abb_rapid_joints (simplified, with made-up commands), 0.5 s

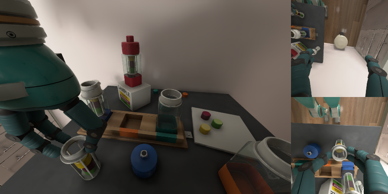R joints 99 11 -82 99 87 -82 18, 282 130 101, 0 0 -100, 0 100 0, 37, tips 0 -28 146, 12 26 147, -12 26 147. L joints 88 90 -59 92 104 -104 -64, 439 421 317, 1 0 -100, -1 100 0, 126, tips 0 75 145, 12 -74 147, -12 -74 147. Torso joints 480. Base. Head 4 33. Camera 197 6 254, 84 5 -55, 6 -100 0
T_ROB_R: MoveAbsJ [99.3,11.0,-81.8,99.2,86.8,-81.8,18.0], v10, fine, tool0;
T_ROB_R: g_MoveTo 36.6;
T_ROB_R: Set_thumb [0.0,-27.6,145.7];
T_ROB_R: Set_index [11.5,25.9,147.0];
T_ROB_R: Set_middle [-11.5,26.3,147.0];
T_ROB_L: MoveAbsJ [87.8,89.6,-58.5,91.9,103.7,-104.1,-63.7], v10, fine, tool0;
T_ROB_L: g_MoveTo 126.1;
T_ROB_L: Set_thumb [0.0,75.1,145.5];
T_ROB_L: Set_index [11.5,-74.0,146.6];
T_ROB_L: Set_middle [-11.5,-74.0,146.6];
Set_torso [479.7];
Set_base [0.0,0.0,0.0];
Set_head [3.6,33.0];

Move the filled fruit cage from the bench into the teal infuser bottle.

T_ROB_R: MoveAbsJ [99.7,11.9,-80.9,99.9,87.7,-82.3,17.7], v20, fine, tool0;
T_ROB_R: g_MoveTo 17.5;
T_ROB_R: Set_thumb [0.0,-19.8,143.7];
T_ROB_R: Set_index [11.5,19.5,145.4];
T_ROB_R: Set_middle [-11.5,19.3,145.3];
Set_base [-0.2,0.1,0.0];
